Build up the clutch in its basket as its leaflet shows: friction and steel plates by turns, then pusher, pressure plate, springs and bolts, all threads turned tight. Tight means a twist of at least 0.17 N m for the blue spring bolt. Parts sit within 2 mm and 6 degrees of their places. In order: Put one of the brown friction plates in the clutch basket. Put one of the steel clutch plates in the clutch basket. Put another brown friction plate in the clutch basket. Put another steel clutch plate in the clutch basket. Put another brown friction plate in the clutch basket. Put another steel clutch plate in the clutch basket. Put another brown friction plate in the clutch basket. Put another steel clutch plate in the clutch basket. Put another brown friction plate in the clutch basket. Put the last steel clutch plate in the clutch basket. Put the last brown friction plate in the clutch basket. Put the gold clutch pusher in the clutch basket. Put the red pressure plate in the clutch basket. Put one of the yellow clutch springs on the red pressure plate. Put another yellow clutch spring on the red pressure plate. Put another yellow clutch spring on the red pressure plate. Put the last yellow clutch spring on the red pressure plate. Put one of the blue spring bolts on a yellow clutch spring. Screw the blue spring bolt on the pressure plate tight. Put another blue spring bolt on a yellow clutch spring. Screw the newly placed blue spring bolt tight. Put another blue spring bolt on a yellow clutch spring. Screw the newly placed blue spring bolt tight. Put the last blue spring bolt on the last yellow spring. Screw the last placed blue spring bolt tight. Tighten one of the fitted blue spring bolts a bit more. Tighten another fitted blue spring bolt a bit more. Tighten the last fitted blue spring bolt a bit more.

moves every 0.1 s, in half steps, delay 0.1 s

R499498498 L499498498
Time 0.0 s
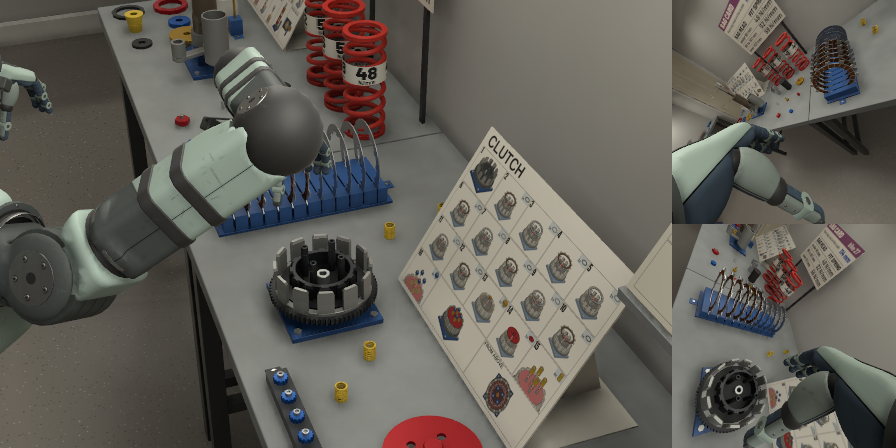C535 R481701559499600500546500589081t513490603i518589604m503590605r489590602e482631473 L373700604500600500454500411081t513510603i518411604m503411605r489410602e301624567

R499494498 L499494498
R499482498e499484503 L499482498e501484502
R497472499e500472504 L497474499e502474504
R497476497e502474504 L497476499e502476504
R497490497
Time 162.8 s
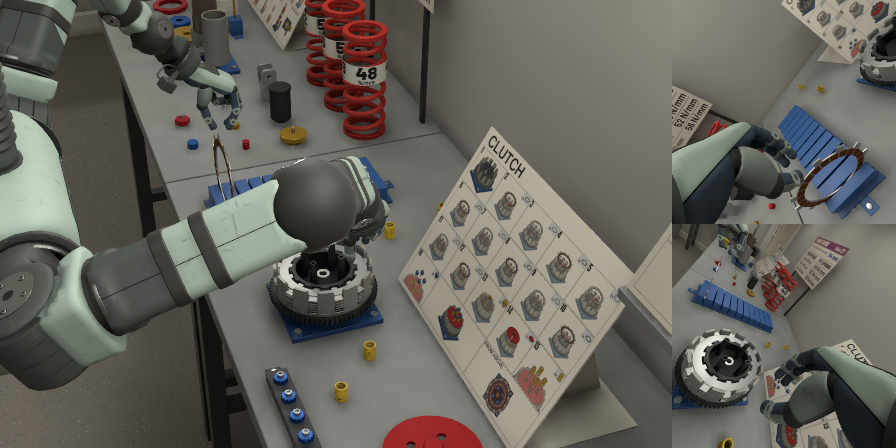C535 R503719546491598517535487593030t513518604i520560605m505561605r492534556e490640452 L446719633500600500405500469013t512473604i520448605m505448605r492466555e405616591

hold
hold
hold
hold
L498510496
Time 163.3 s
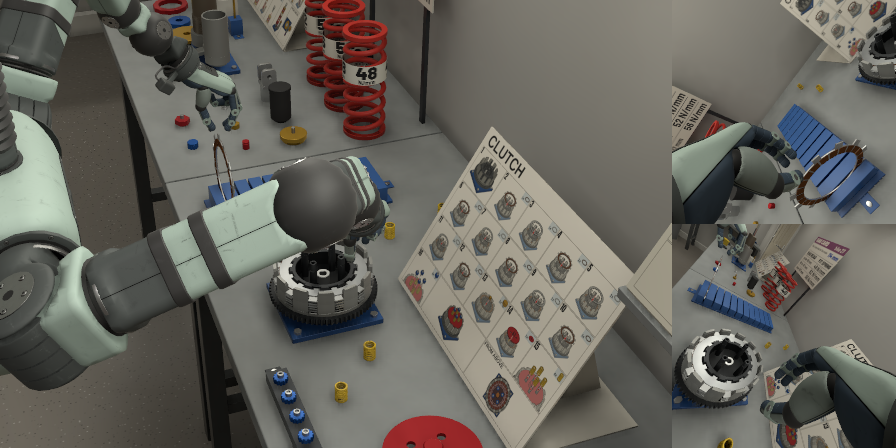C535 R503719546491598517535487593030t513518604i520560605m505561605r492534556e490640452 L445720634500600500405500469013t512473604i520448605m505448605r492466555e405616591

L499520494
L499528494
L498530494502498499500
L498526496
L498520496i500502500m500502500
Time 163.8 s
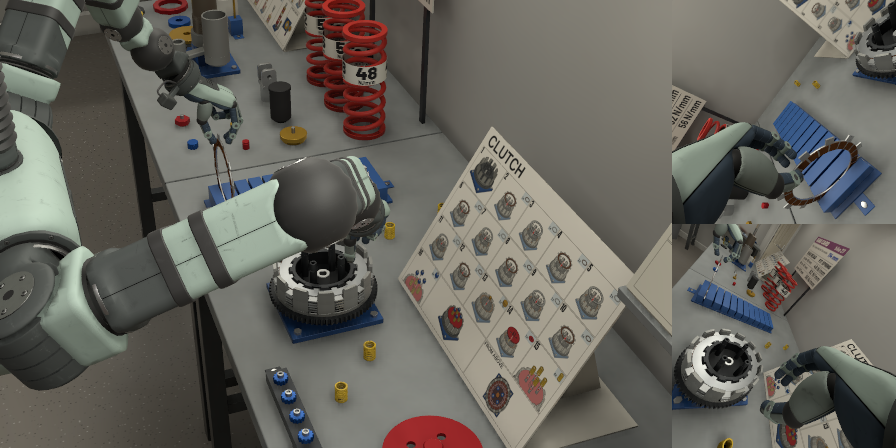C535 R503719546491598517535487593030t513518604i520560605m505561605r492534556e490640452 L445727633500600500405500468013t512473604i520448605m505448605r492466555e406619594

L499512498t500497500i500505500m500505500
Lm500505500
L499500498t500497501i500505500m500505500
Lt500497501i500505500m500505500
Lt500496500i499505500m500505500
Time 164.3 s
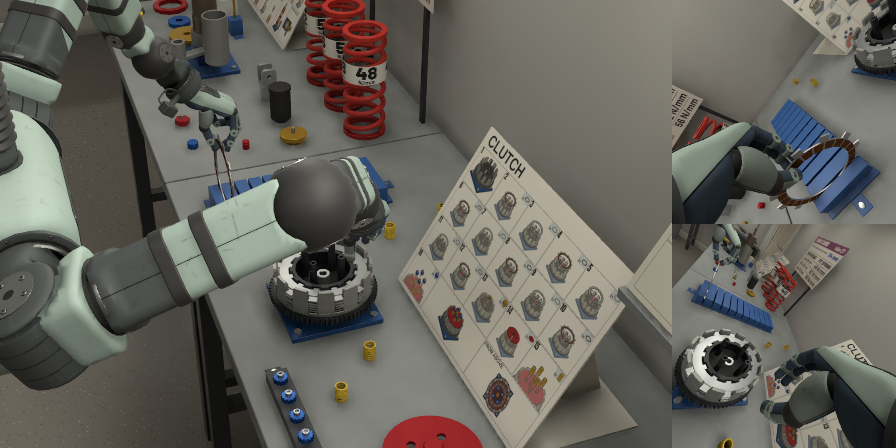C535 R503719546491598517535487593030t513518604i520560605m505561605r492534556e490640452 L445729633500600500405500468005t512471605i520454605m505454606r492466555e407622596

Lt500494500
Lt501493498i499503499m500503498
L497498497t502480491i498509495m499509494r500500498
Lt504469482i496515492m498515490
Lt505466480i495517491m498516490r500500497
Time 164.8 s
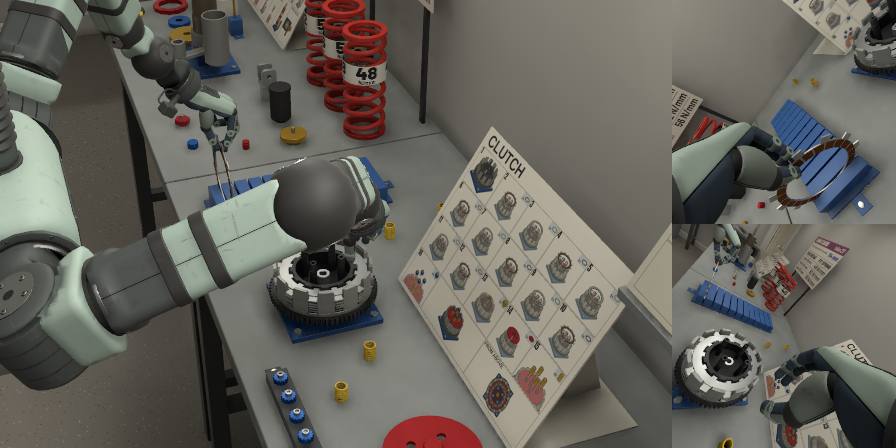C535 R503719546491598517535487593030t513518604i520560605m505561605r492534556e490640452 L445729633500600500405500468000t513467604i520457605m505457605r492466555e407622596

Lm498516490
Lt505468481r500500498
Lr500500498
Lr500500498
hold
L498496496r500500498
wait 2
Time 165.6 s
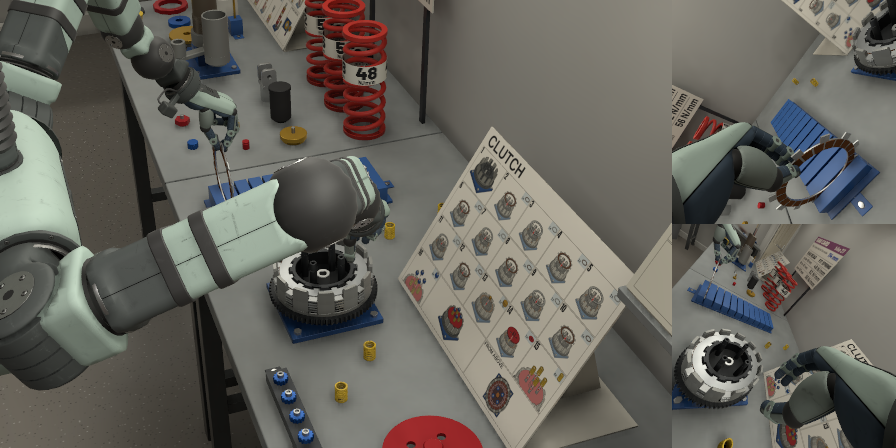C535 R503719546491598517535487593030t513518604i520560605m505561605r492534556e490640452 L445729633500600500405500468000t513467604i520457605m506457605r492466550e406622596

Lr500499498
hold
L499490498
L498474496
L498458496r500499499
L498446496
